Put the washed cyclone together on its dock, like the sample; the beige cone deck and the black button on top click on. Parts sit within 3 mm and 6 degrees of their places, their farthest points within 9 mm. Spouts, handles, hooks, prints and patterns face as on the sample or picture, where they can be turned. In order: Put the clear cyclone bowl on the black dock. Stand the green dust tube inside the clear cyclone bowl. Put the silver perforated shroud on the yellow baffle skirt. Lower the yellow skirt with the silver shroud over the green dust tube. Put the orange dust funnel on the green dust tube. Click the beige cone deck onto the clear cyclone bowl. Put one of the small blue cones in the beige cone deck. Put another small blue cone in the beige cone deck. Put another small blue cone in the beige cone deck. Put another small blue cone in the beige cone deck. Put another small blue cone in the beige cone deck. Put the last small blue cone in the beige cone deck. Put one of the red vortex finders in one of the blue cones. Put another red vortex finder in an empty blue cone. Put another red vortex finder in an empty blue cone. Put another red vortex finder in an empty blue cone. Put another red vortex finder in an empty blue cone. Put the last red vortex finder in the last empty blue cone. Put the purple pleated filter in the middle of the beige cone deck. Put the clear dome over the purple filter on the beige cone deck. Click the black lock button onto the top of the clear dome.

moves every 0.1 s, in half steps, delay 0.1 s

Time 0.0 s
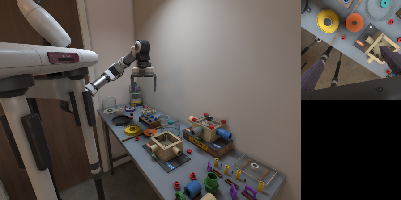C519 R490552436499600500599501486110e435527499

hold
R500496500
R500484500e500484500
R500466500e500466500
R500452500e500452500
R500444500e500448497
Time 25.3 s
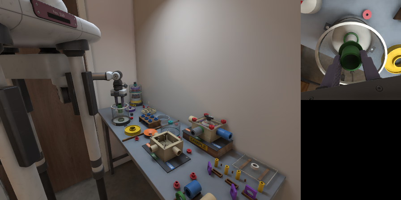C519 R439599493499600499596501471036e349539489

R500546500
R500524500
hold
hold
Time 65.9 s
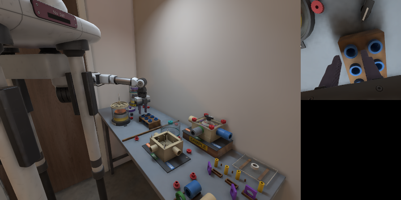C519 R483608489499600499584501554039e394541504

hold
R500514500
R500528500
R500530500
R500522500
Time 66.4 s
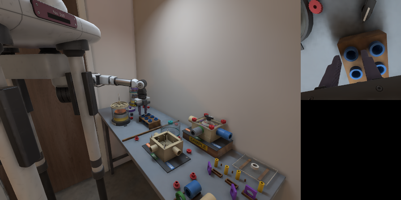C519 R483612489499600499584501554039e394544504

R500512500
R500506500
hold
R500500500500500500487
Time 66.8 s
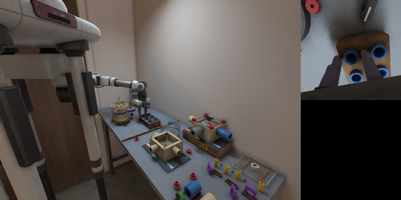C519 R483614489499600499584501554039e395544504

R500500500
hold
hold
hold
hold
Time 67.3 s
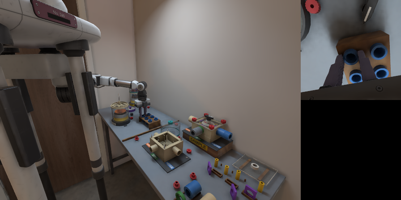C519 R483614489499600499584501554028e395544504

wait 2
R500486500
R500470500
R500446500
R497428500e496470499
R487414493500504500500e486466497
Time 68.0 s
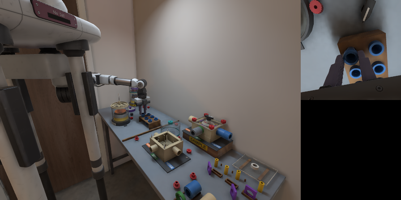C519 R483606489499600500584501554028e394540504

R474410486500508500500
R457410478500510500500
R443412476500510500500
R427420477500512500500
